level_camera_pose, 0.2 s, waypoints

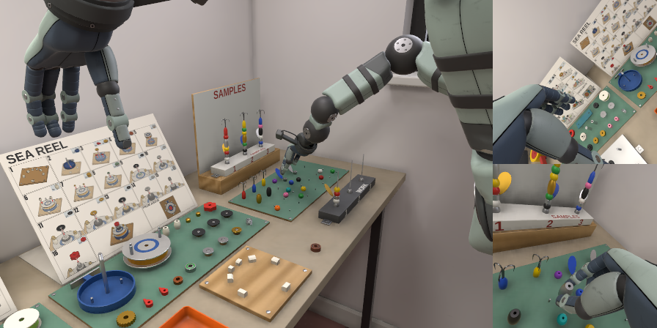R 102 434 1069, -42 91 5, 9 -1 100, 4, tips 12 27 105, 14 50 106, 5 37 55, -8 34 50. L -153 96 348, 1 100 -1, 81 -1 -59, 81, tips 13 10 103, 18 -89 104, 3 -89 105, -11 -90 102. Base. Camera 1294, -1 36 93, 100 3 0
R525608517458591505509499600004t500500500i500500500m500500500r500500500 L462524337501600499581499441081t500500500i500500500m500500500r500500500 B500500500

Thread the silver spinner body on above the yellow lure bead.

R532601510458591505509499600000t501509497i500492497m500501500r500501499
